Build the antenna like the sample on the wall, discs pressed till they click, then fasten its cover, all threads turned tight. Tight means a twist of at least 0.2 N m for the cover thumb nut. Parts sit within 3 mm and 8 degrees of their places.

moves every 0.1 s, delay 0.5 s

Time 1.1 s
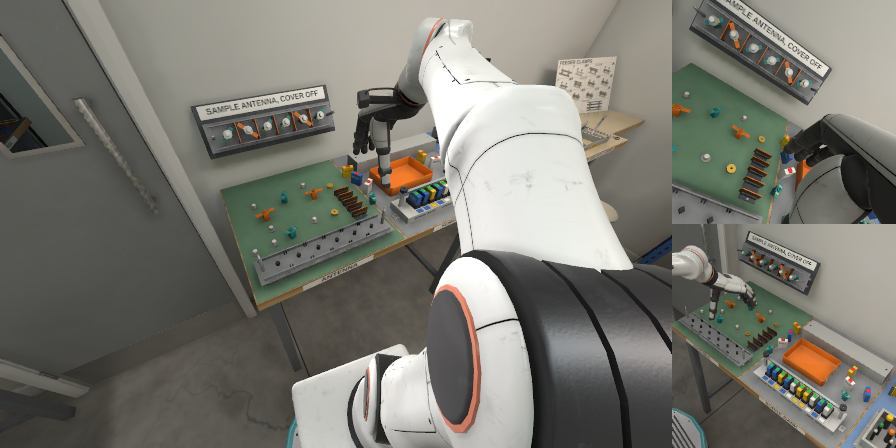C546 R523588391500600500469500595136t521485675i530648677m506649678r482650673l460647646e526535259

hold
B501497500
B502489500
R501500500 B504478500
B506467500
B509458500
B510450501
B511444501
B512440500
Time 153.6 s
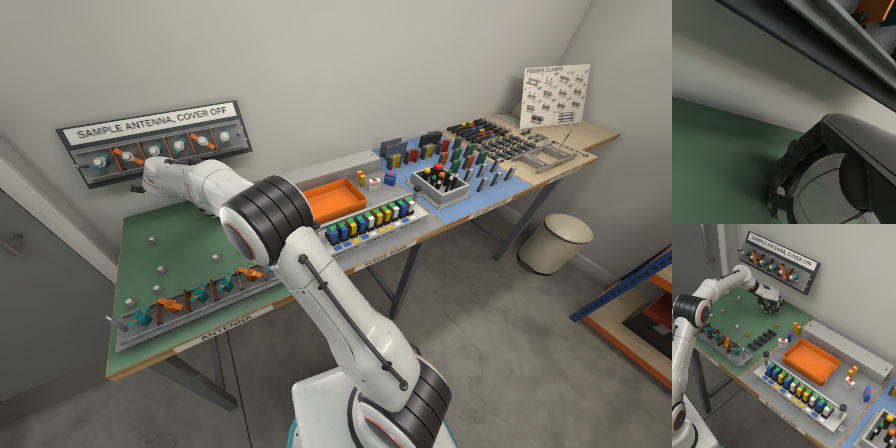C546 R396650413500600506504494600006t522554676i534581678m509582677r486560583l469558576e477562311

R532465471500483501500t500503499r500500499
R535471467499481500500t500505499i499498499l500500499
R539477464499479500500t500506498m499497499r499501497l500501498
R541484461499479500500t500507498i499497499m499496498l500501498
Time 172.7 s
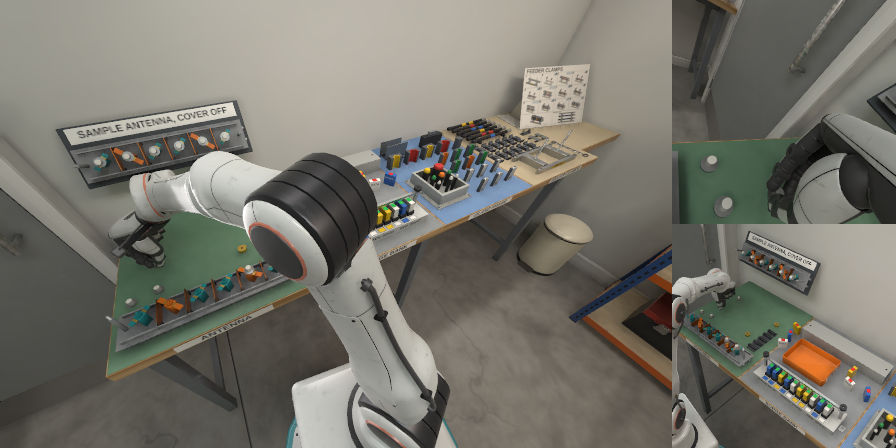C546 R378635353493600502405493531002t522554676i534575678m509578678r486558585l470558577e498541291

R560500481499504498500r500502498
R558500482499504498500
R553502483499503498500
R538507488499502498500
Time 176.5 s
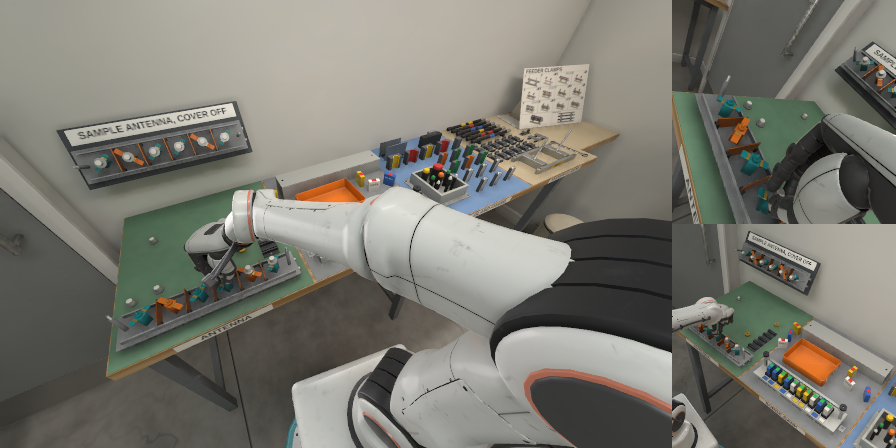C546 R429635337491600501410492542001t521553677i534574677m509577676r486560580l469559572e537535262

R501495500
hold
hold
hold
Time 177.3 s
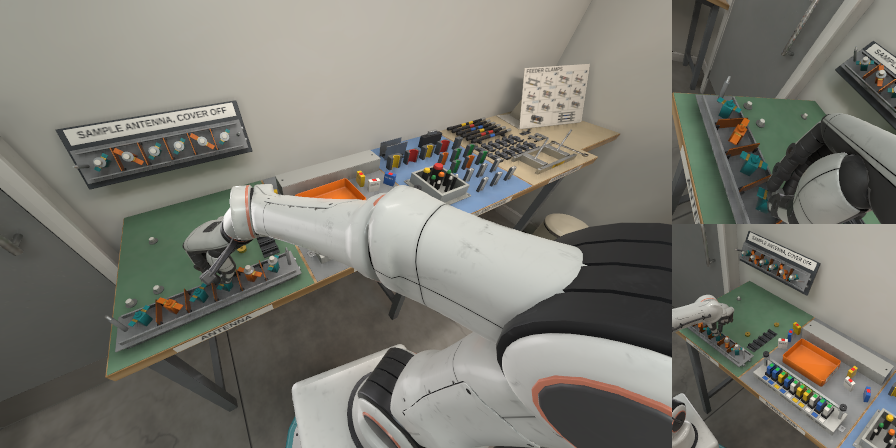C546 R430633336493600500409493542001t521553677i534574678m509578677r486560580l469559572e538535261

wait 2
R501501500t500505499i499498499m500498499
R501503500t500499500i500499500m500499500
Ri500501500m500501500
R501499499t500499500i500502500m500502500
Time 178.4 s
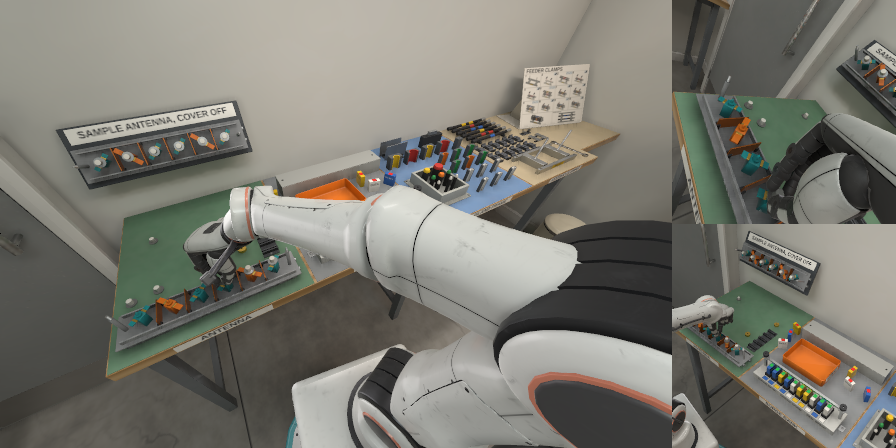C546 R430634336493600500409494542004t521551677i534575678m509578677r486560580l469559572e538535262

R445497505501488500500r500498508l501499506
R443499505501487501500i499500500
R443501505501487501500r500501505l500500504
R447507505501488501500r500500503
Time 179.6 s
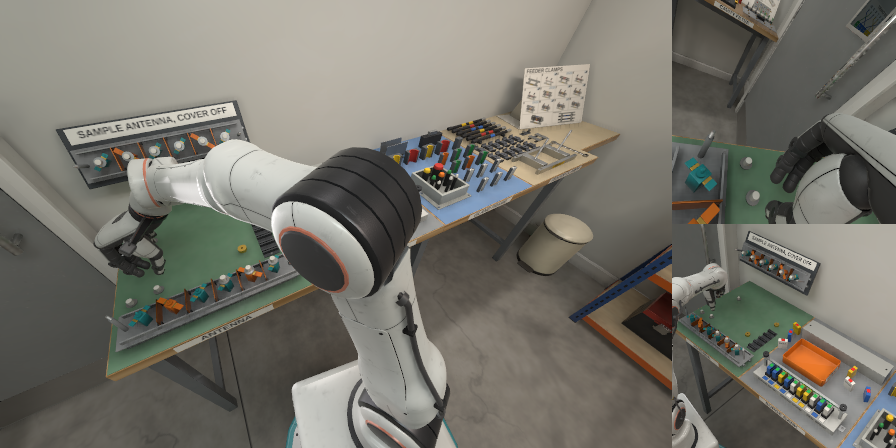C546 R382636341495600500400495505021t521546677i533588678m509588678r486557594l470556584e499541290

hold
R501504495500500501500
R501509491
R501512492
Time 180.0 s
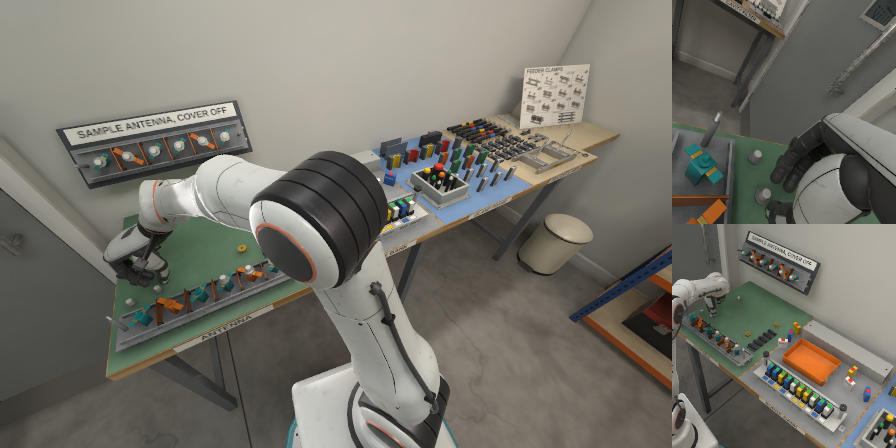C546 R381644341495600500400495504021t521546677i533588678m509588678r486557594l470556584e497542291

R501512496
R501507499
hold
hold
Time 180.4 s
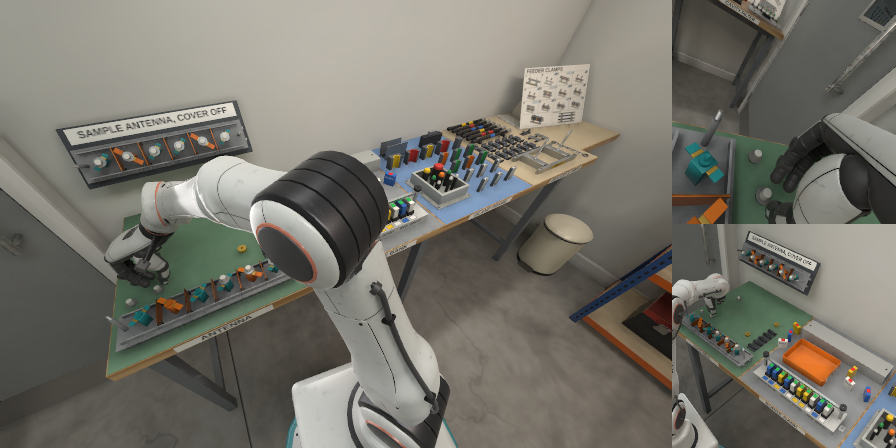C546 R380645340494600500400494504021t521546677i533588678m509588678r486557594l470556584e497542291

R501500500t500505500i500496500m500494500
R501499500
Rt500505500i500495500m500494500
Rt500505500i500495500m500494500
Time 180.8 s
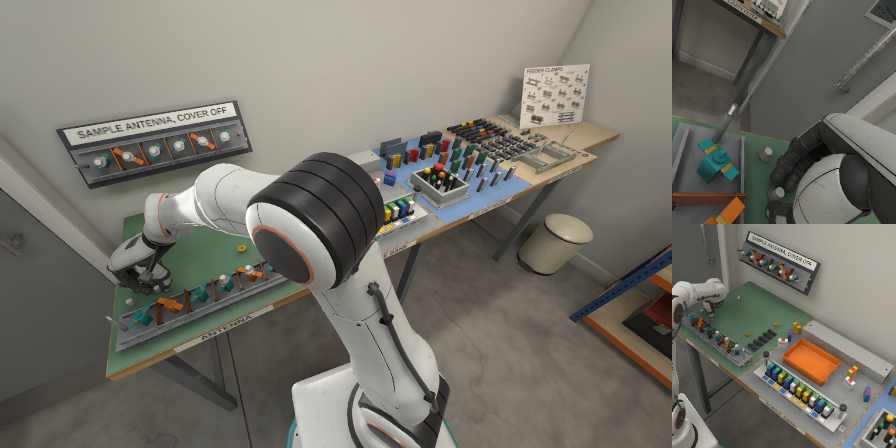C546 R380650338494600500400493504021t521546677i533588678m509588678r486557594l470556584e496542291

Rt500505500i500495500m500494500
Rt500500499i500495500m500494500
Rt500499499i500495500m500499499
Ri500495500
Rt500505499i500500499m500498499
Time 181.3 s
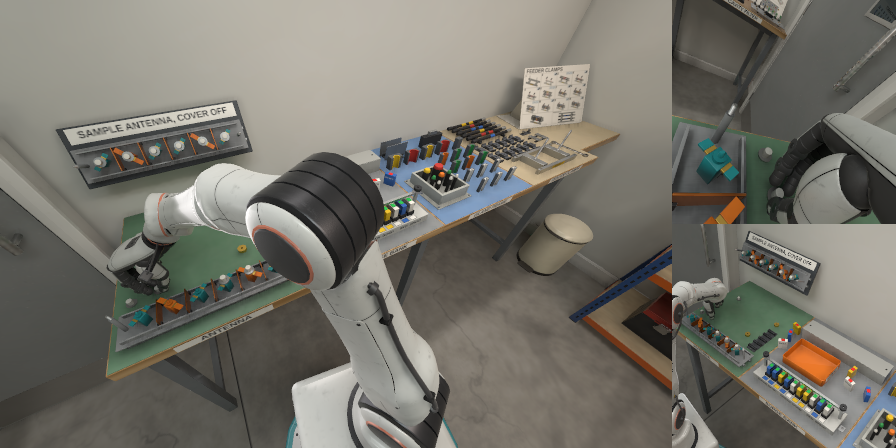C546 R380649338493600500400493504009t521551677i533582678m509580678r486557594l470556584e496542291

Rt501509498i499500499m500495499r500500497l500500498
R501498499t501509498i499499499r500500496l501500496
R501491499i499497499r500500496
R502481499r500500496l501501496
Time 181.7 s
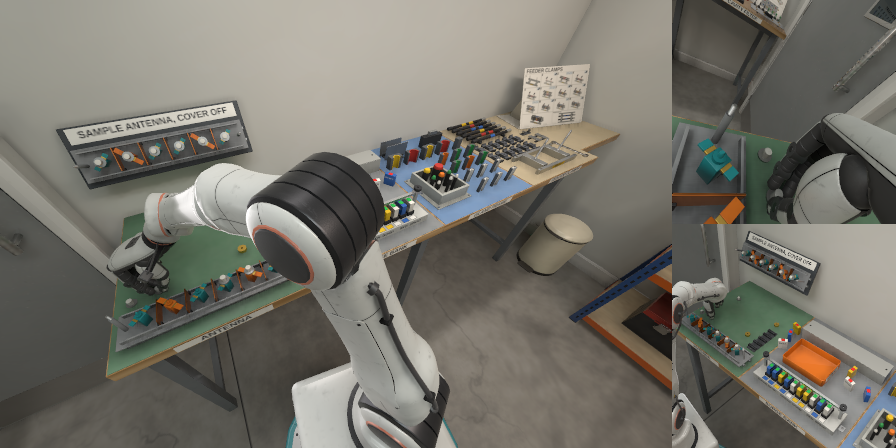C546 R380649338493600500400493504005t521550676i534577678m509577678r486557594l470556584e496542291

R505466499500501500500r500500496l501501496
R510457498500503500500t500507498r500500496
R524458494500507500500m500495498r499501496l500501497
R538467489500512500500t500509498i499496499r499501496l500501497
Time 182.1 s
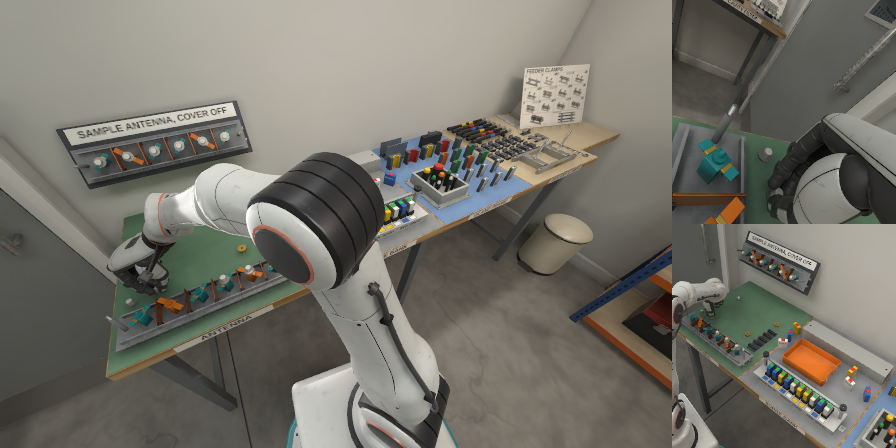C546 R380649338494600500400494504003t522553676i533578678m509576679r486557591l470556581e496542291

R548480487500515500500t500510497i499495498m499494497r500501496l500501497
R552492485500516499500r500501496l500501497
R552499486500516499500
R547501487500514499500r499502498l500501499
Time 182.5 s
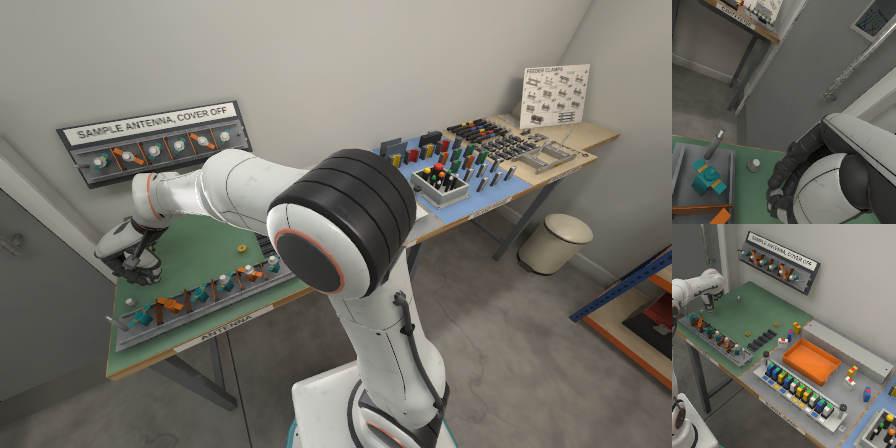C546 R386632337493600500401493510003t522553676i533578678m509576679r486557585l470557577e506538285

R532506491500509498500
R517511495500505498500
R507509498
Rt500507498i499497499m500496498r500502499
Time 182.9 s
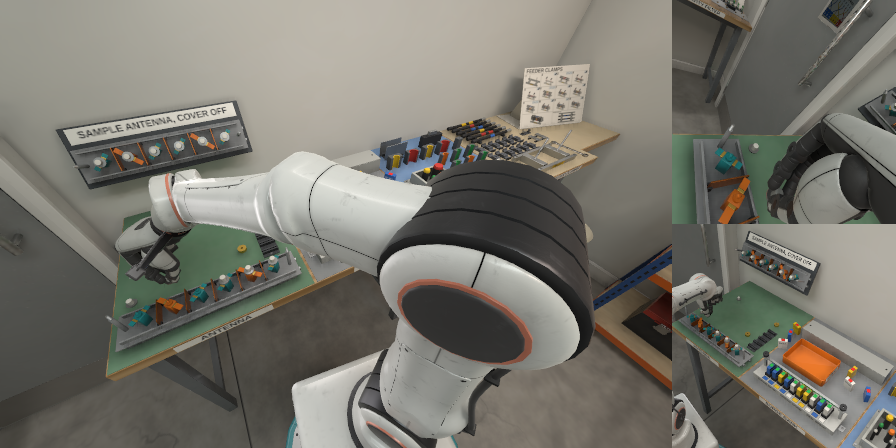C546 R407627331492600502406492533002t522553676i533577678m508575678r486558581l469559573e528534271

Rt500508498i499496499m500495498
Rt499506498i500497499m500497498
hold
R500502501501500499500
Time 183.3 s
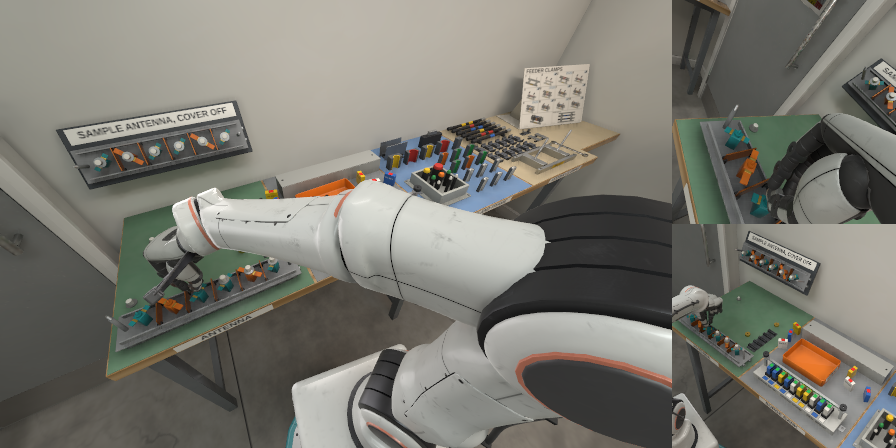C546 R416630328493600503410492542002t522553676i533577678m508575678r486560580l469559572e535534266

R500504501
R500505501
R501505500
R501505500
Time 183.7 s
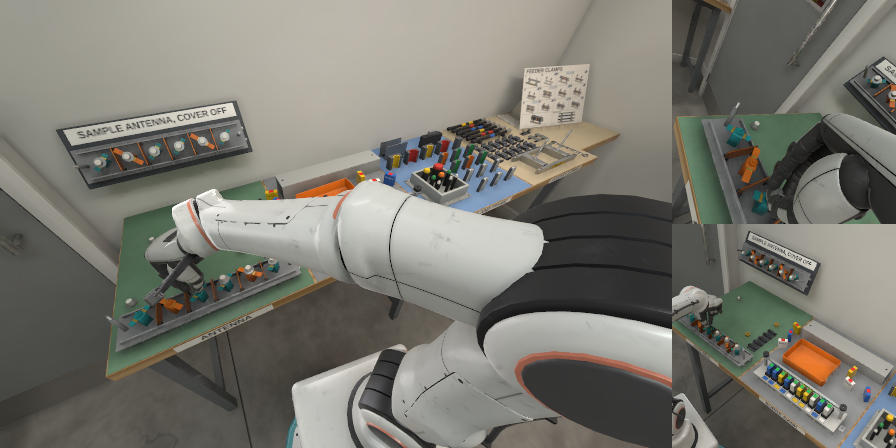C546 R416630328494600503410493542003t522553676i534577678m509576678r486561579l469559572e535534266

R501504500
R501503500
hold
hold
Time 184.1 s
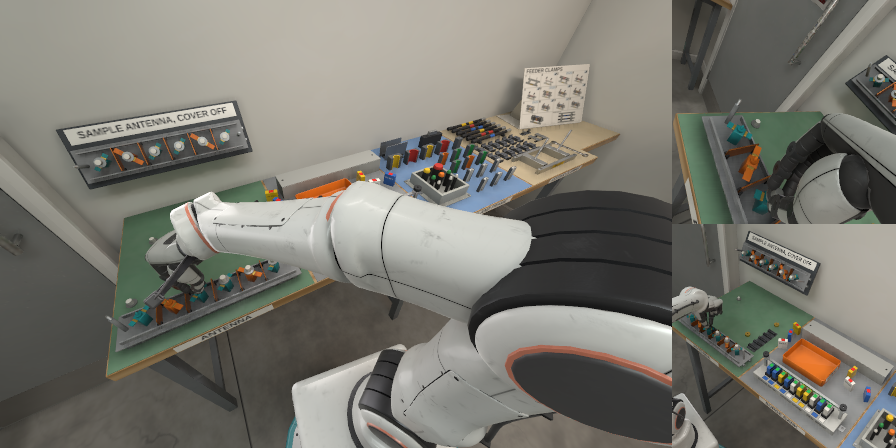C546 R415632329495600504410494542003t521553676i534577678m509576678r486561579l469559572e534534267

R501504500
R501508500
R502511500t500508498i499497499
R502514499500500499500t501509497m500496499
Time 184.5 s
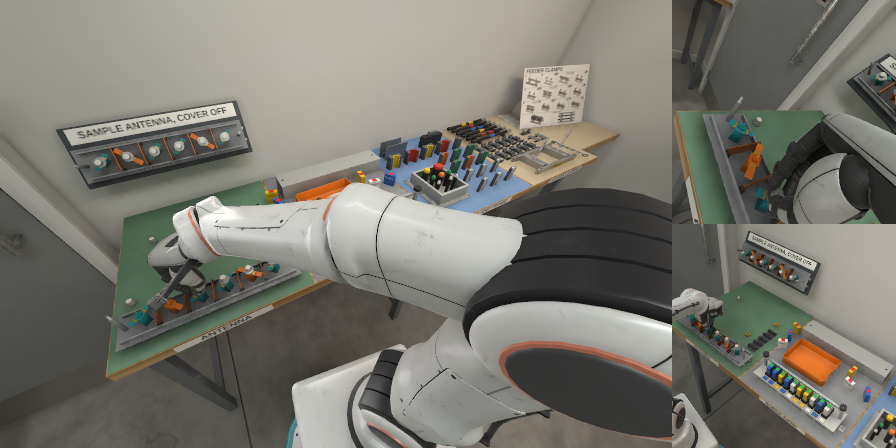C546 R415634329495600504410493542002t521553676i534577678m509576678r486561579l469559572e534534267

R502515499t501510497i499497499m500495499
R502516499
hold
R502515499
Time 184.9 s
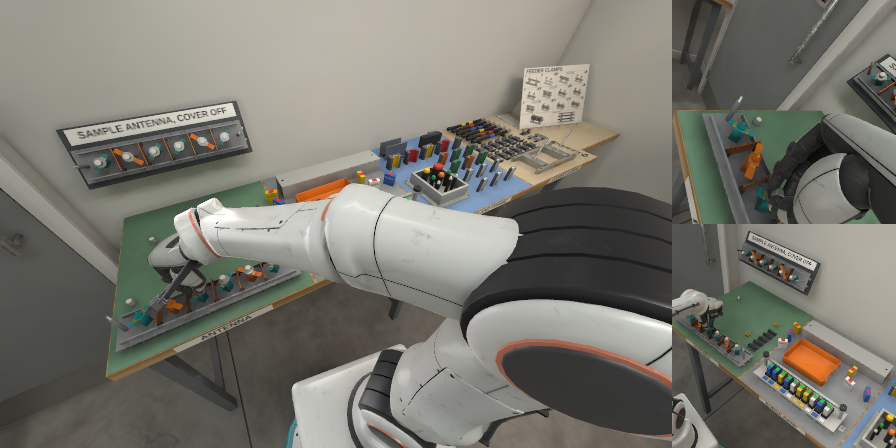C546 R415635329494600505410492542002t521552676i534576677m508575677r486561579l469559572e533534267

R502510499
R503504499
R502499499
R502495499
R501495499
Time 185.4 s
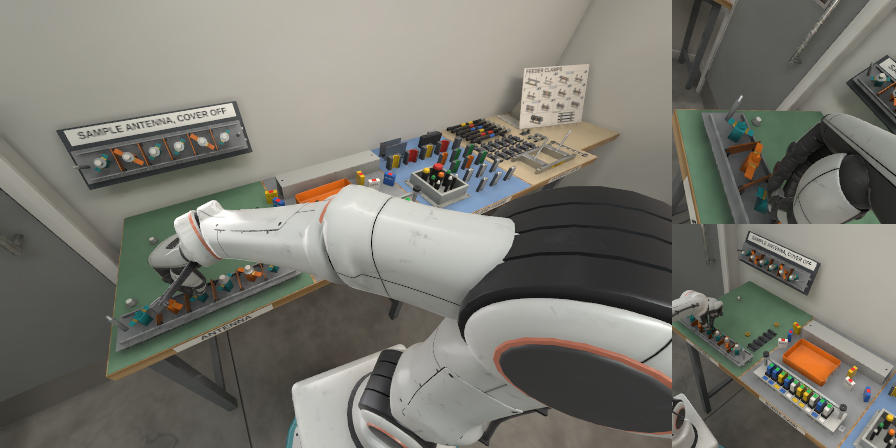C546 R415635330494600506410492542002t521552676i534576677m509575676r486561579l469559572e533534268

Rt500506498i499498499m500496498
hold
hold
R501500500t500504499i500499499m500498499
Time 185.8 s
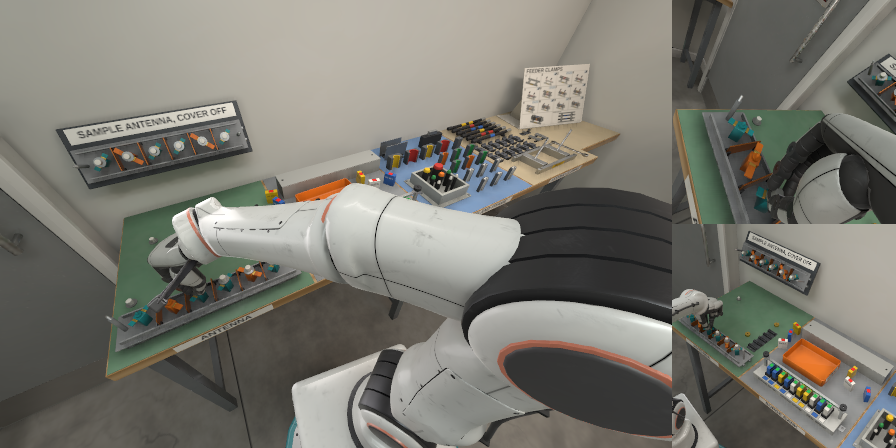C546 R416634329495600505409494542002t522553676i534577678m509575678r486561579l469559572e534534267

R501502500t500501500i501500500m500500501
Rt500499500i500501500m500501500
R501498500t500499500i500502500m500502500
R501488500t500498500i500503500m500503500
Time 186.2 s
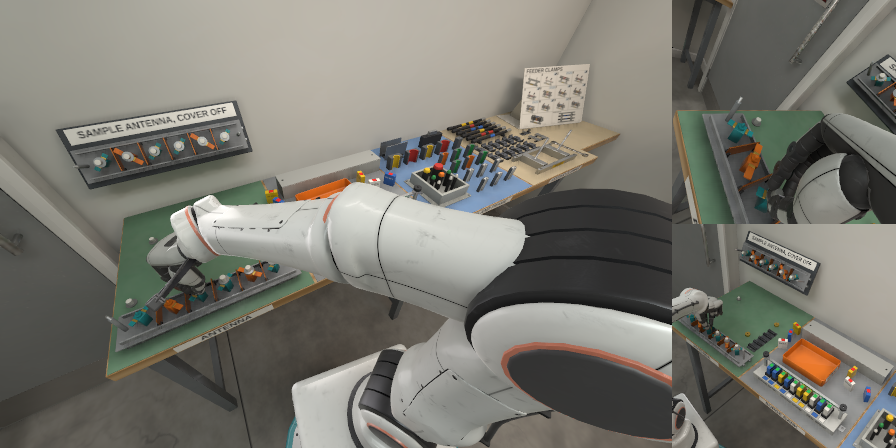C546 R416633329495600504409494542003t522552676i533577677m509575677r486561579l469559572e534534267

R498479503t500498500i500503500m500503500
R483480517500503500500t500494500i500508501m500510500r500498505l501498503
R467489531499507500500t500496500l501496505
R456496540499509500500r500497509l501497507
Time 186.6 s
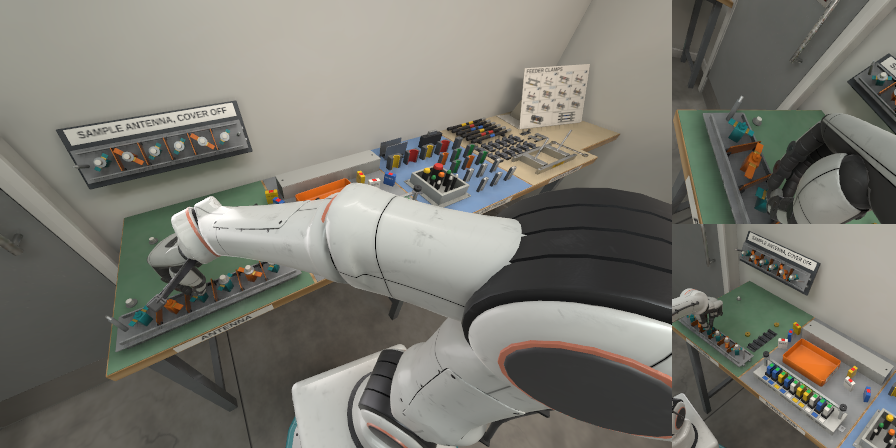C546 R416634329495600504409494542006t522550677i534578677m509576678r486561579l469559572e534534267

R453499543500509500500r500499506l500499504
R453500543501509501500r500500505l500500503
R453500544501509502500r500500503l501500502
R453501544501509502500r500500503l501500502
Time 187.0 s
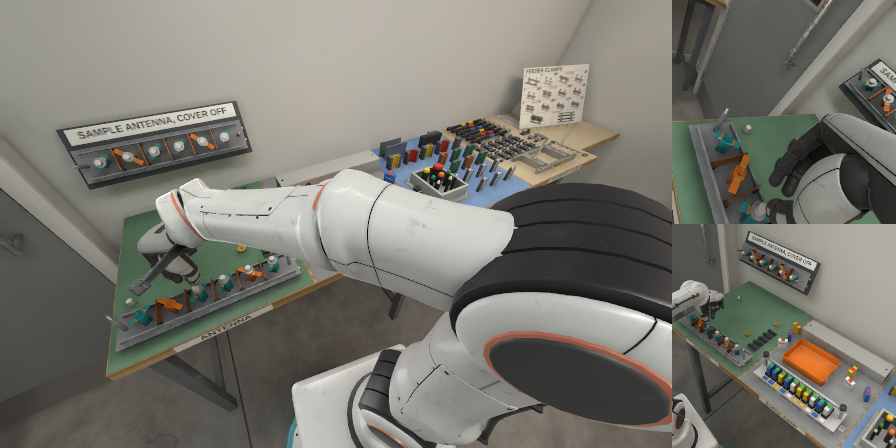C546 R408627336495600504412494547019t521545677i534586678m509585677r486559583l469557575e527534271

R452504544501509501500r500500503l501500502
R453510543501509501500r500499502l500500503
R455516541502509502500r500499502
R458523539502508502500
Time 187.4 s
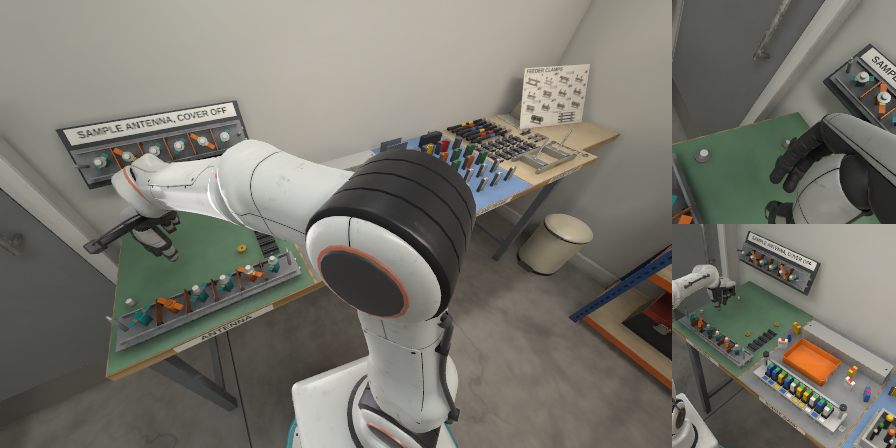C546 R387627355497600503419496558021t521545677i534587678m509587678r486558590l469556581e505538285

R464528533502507502500
R479528520502505502500
R492524507
R499512500
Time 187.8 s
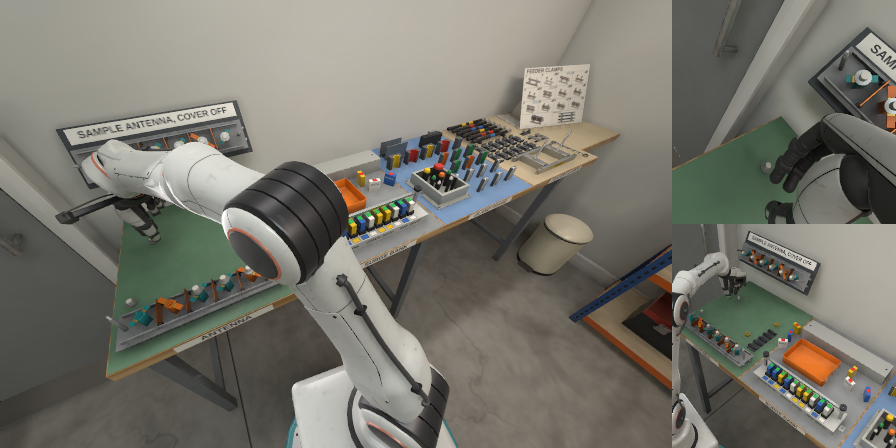C546 R367631374498600503427496568021t521545677i534587678m509587678r486557593l469556584e483551298

R501503499
hold
hold
R497504496
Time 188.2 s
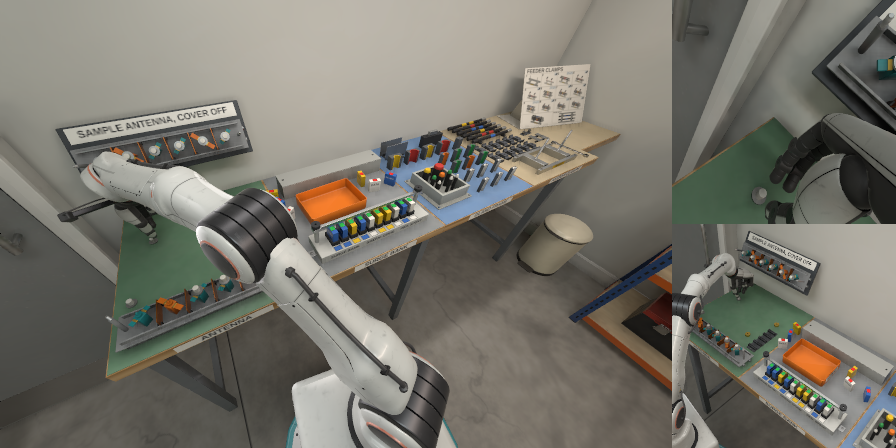C546 R357643383497600503432496573021t521545677i534587678m509587678r486557594l469556584e471563305

R494509494
R495513495
R499512498
R501507498
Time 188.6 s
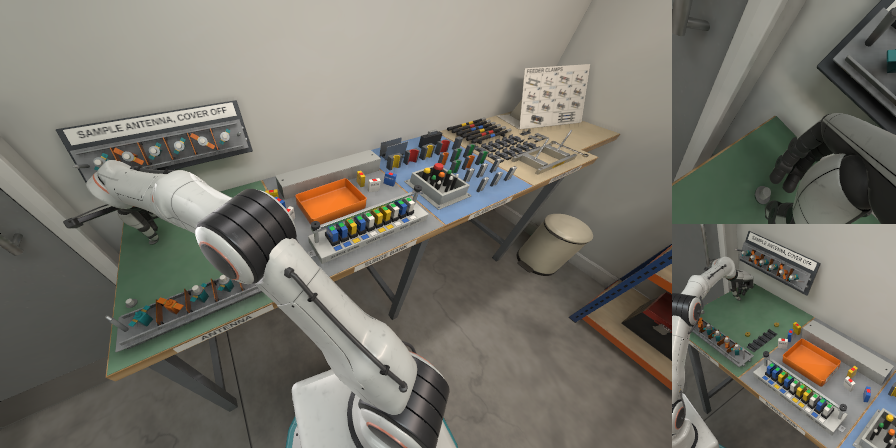C546 R356644383496600504432494573021t521545677i534587678m509587678r486557594l469556584e472563305

R501500499
hold
hold
Rt500504500i500494500m500496500
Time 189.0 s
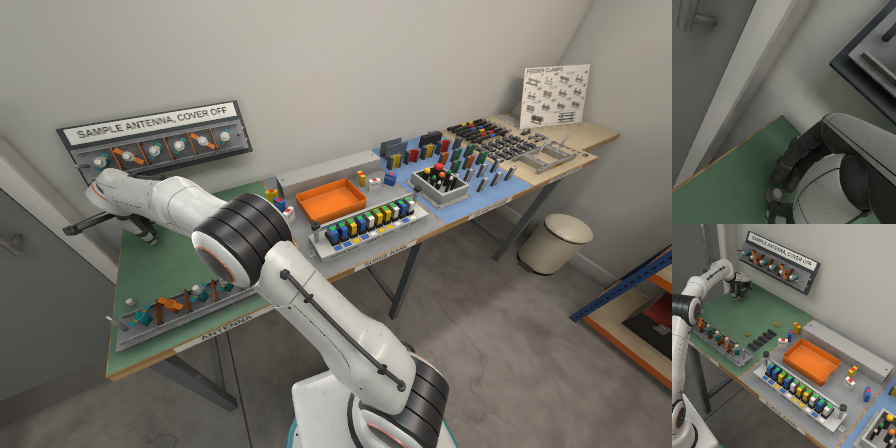C546 R354649382497600504432494573021t521545677i534587678m509587678r486557594l469556584e470565305

R501499499
Rt500505500i500493499m500495500
Rt500505500i500493499m500495500
Rm500495500
Rt500505500i499496500m500495500
Rt500501500i499496500m500495500
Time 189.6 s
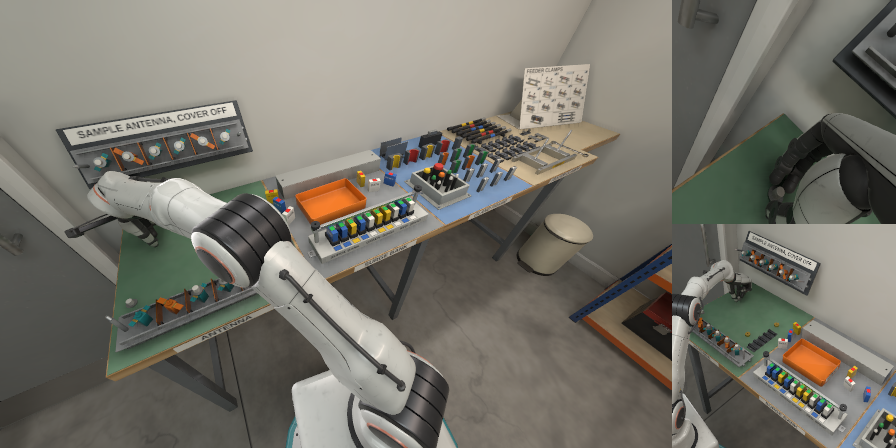C546 R354650381496600504432494573015t521548677i534583678m509584678r486557594l469556584e469565305

Rt501503499i499500500m500499499
Rt501507497i499499499m500499498r500500497l501500498
Rt501512496i499498498m500498498r500500496l501501496
R501497500t501510497i499496498r500500496
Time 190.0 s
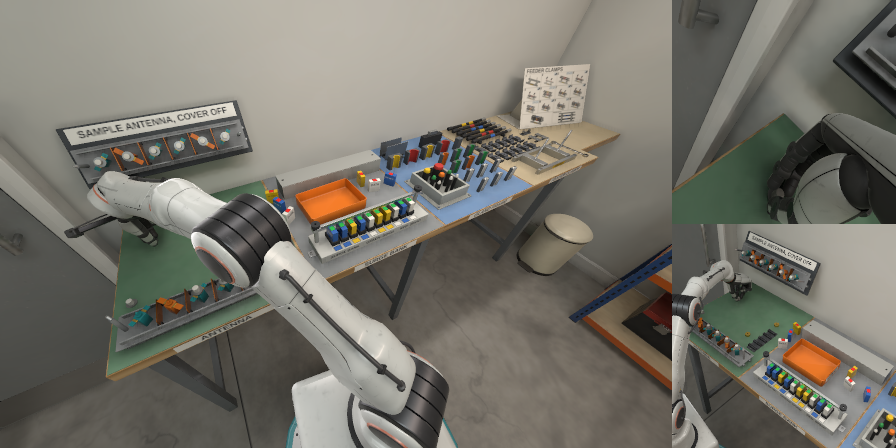C546 R354650381496600504432494573005t521551677i534576678m509579678r486557594l469556584e469565305

R501487500t500508498m499496499r500500496l501501496
R502475498m499495498r500500496l501501497
R507459493500499501500r500500496l501501497
R513451485500497500500r500501496l500501497
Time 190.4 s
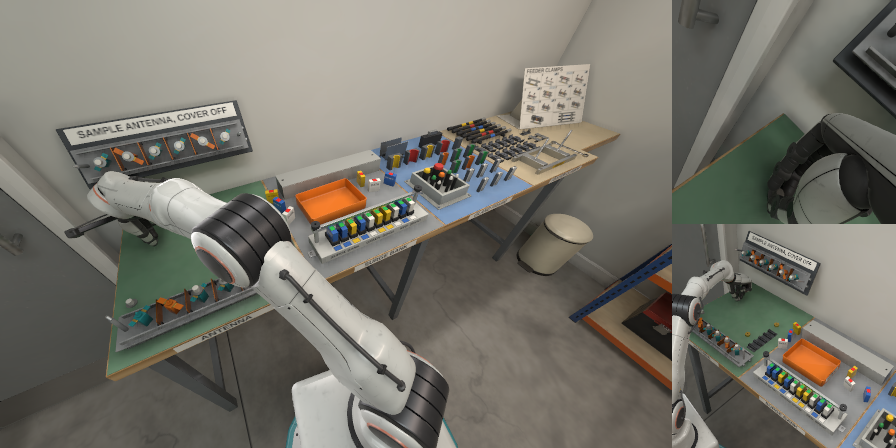C546 R354650381496600504432494573003t522553676i533577678m509579677r486557591l470556582e470565305

R524458472500495500500
R533475460500492499500r499501496l500501497
R538488453500491499500
R540495450499491499500r499501497l500501497
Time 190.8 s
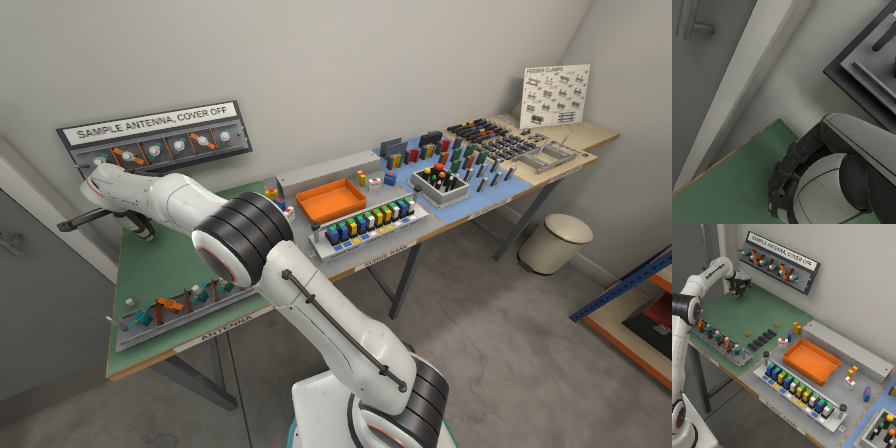C546 R355640380496600505432494573003t521554676i533576677m508579678r486557586l470557578e472562303

R542500449499491499500
R542501450499490499500r500502498
R542501449498490499500
R542501449498490499500
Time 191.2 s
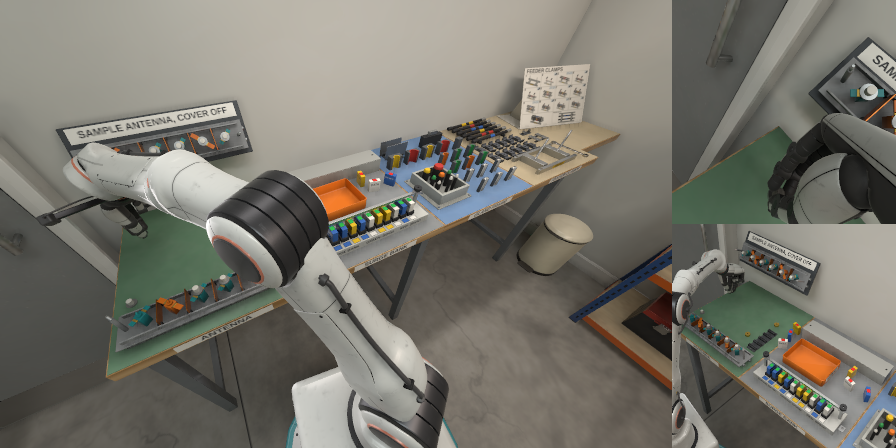C546 R367627365495600505425493565003t521554676i533576677m508579678r486558582l470559574e488546293

R541500450499491498500
R539501453499491498500
R529506465498493498500
R517511480498496498500
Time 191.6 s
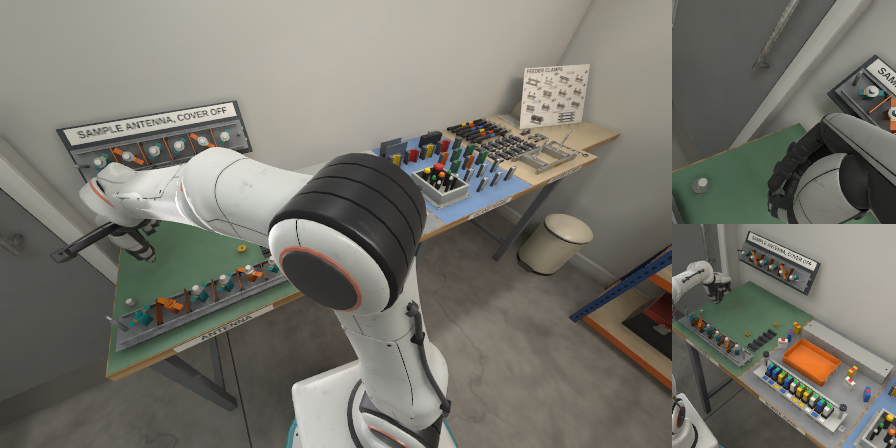C546 R385627343493600505416492554003t521554676i533576677m508579678r486560580l469559572e508536281

R507510491t499508498r499501499
hold
R501500500
R502499500499500500500
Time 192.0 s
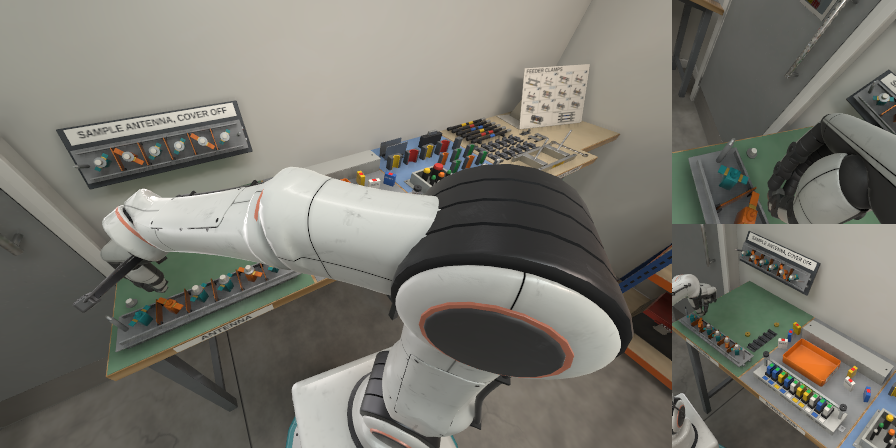C546 R399627325493600505411492544003t521553676i533576677m508578678r486560580l469559572e523534273

hold
hold
R500502500
R500505500499500500500
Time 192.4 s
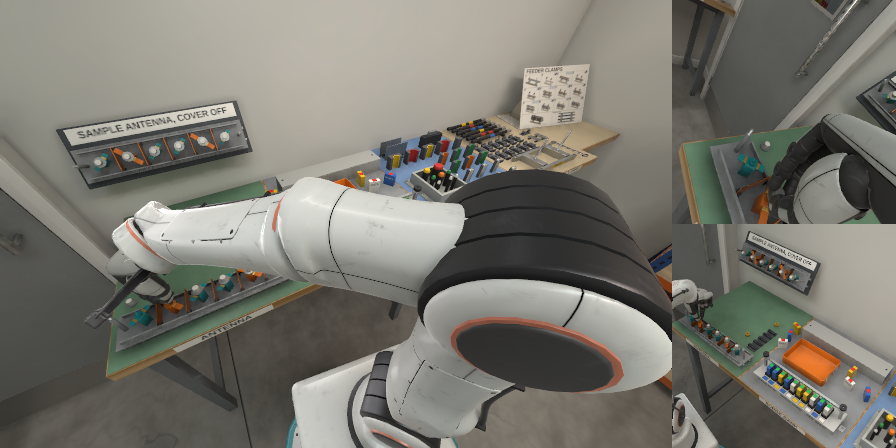C546 R402630321495600503409494542003t521554676i533576677m508579678r485561579l469559572e527534271

R500505500
R501504500
R501505500
R501505500
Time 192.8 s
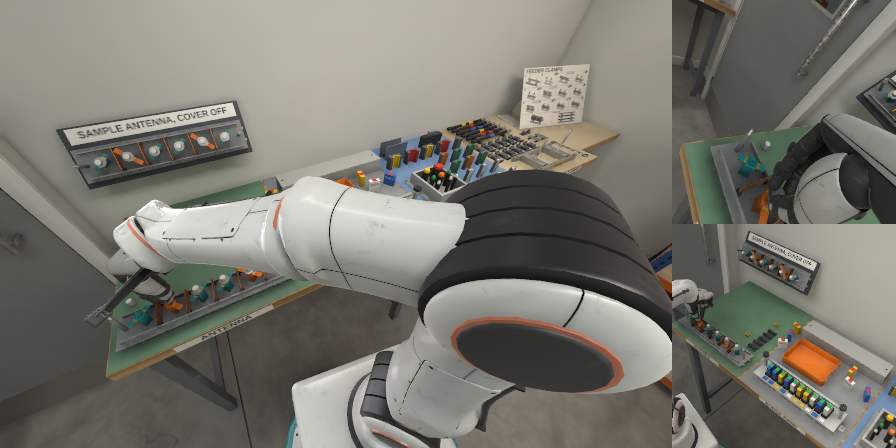C546 R402631321495600503409494542003t521554676i533576677m508579678r485561579l469559572e527534271

R501503500
hold
hold
R501504500
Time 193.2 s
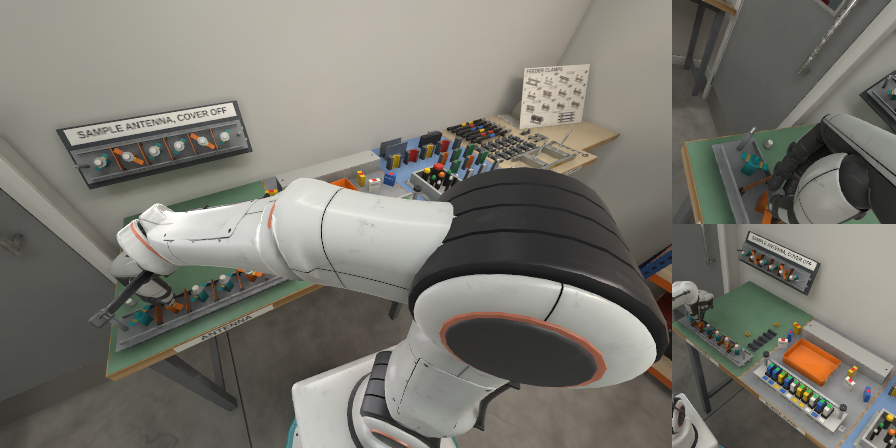C546 R401633321495600502409494542002t521554676i533576677m508579678r485561579l469559572e526534272

R501508500
R502512500
R502514499
R502515499t502509497
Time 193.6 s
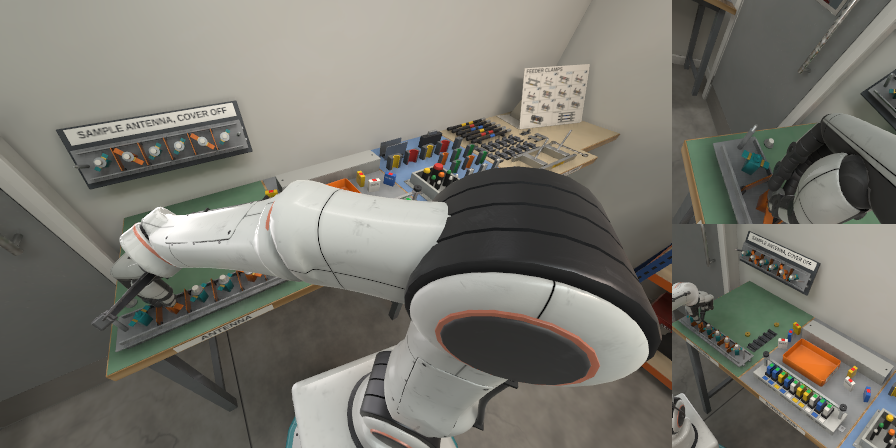C546 R401634321495600502409494542002t521554676i533576677m508579677r485561579l469559572e525534272

R502516499
hold
hold
R503510499
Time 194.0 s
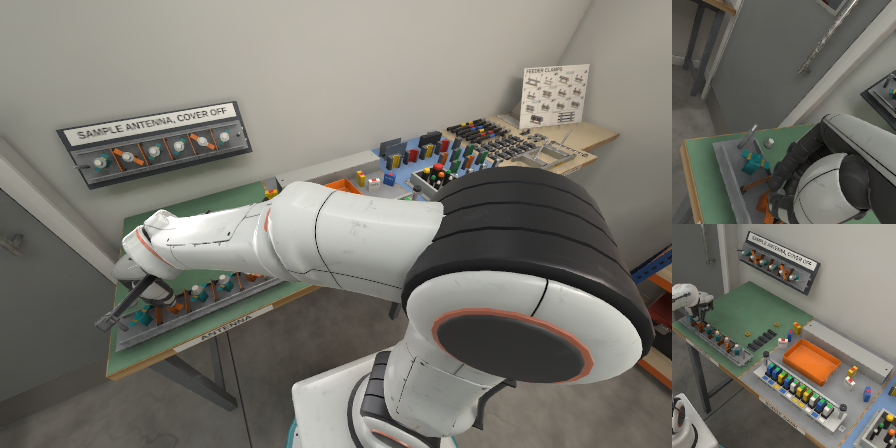C546 R401635322493600503409493542002t520553677i533575677m508578676r485561579l469559572e524534272

R503504499
R502499499
R502495499
R501495499
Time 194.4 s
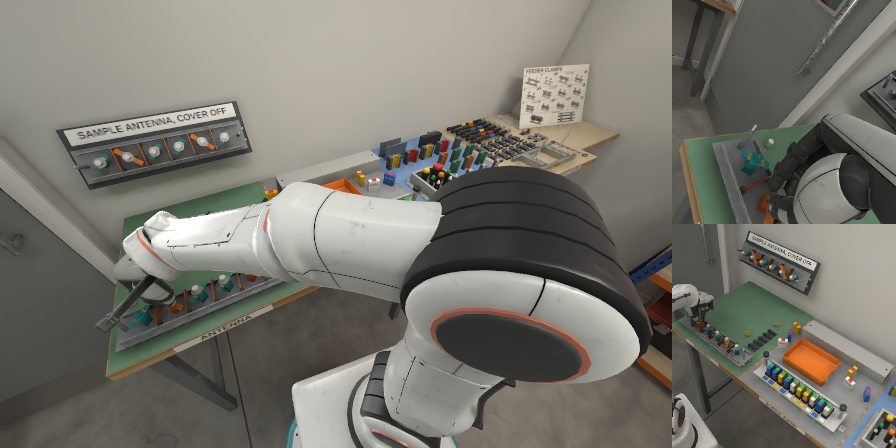C546 R400635322493600503410493542002t521553676i533575677m508577676r485561579l469559572e524534272

R501496500
hold
hold
hold
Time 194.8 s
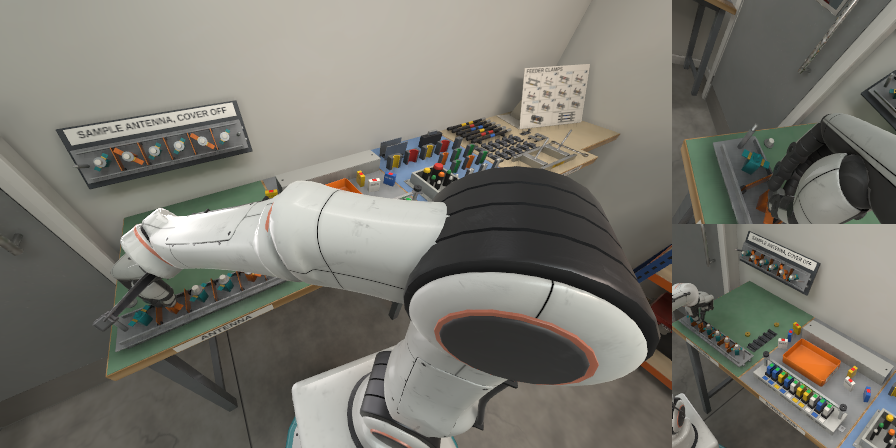C546 R402634321495600502409494542002t521553676i533576677m508578677r485561579l469559572e526534272

hold
R501500500t500504499i500498499m500498499
R501502500t500501500i500499500m500499500l500500501
Rt500499500i500501500m500501500l500500501
R501499500t500499500i500502500m500502500l501500500
R501490500t500498500i500503500m500503500l501500500
